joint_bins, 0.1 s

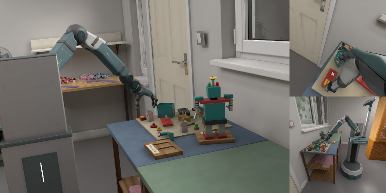R joints 68 39 100 0 29, 329 -580 86, 31 0 -95, 0 -100 0, 83, tips 15 -2 124, 24 95 126, 6 96 125. Torso joints 561. Base. Camera -1444 -79 557, 94 -27 -22, -29 -95 -8

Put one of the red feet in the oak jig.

128 132 129 123 128 220 128 128 128 128 128 128 128 128 128 128 128 128 128
